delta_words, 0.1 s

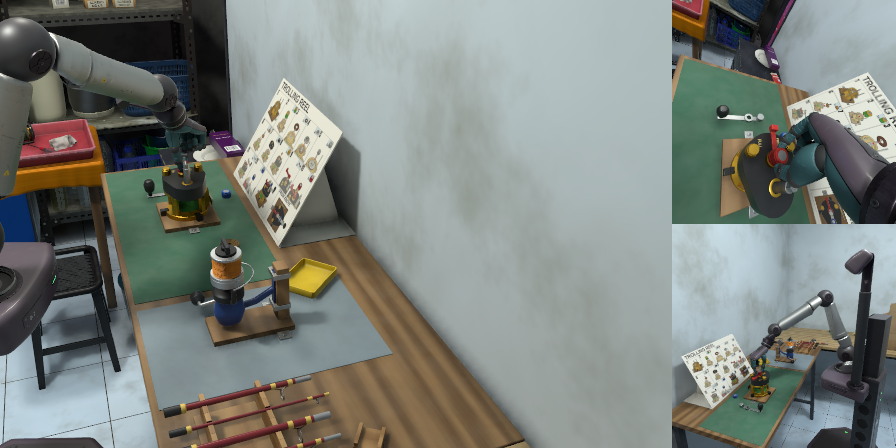R -345 650 1473, -1 100 1, 23 -1 97, 10, tips 10 28 124, 18 63 126, 7 45 70, -10 42 62, -22 41 55. Base. Camera 794, 1 48 88, 100 -3 0

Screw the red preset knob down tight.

R right 0 tipaway 0 close 10t504500500i497500500m500500499r500500500l500500500 B500500500
